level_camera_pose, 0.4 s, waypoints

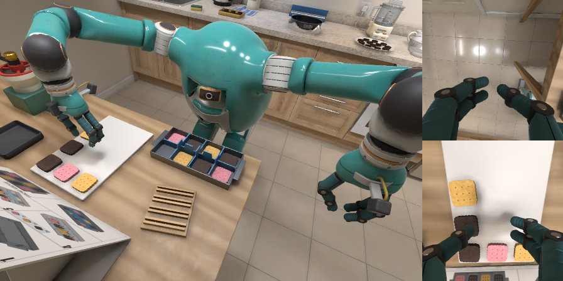R -324 434 441, 2 100 0, 92 -1 -39, 54, tips 0 -36 145, 12 35 147, -12 35 147. L 287 358 205, 11 99 -4, -91 11 41, 12, tips 0 15 145, 12 -14 146, -12 -14 146. Base. Camera 510, 6 69 72, 100 -8 0
R419609360502600500592499461054t500500500i500500500m500500500 L572590301511599496409511541012t500500500i500500500m500500500 B500500500

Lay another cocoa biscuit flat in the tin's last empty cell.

R404611361501600500592499461054i500500501m500501500 L572590301511599496409511541011i500501500m500501500 B499500500
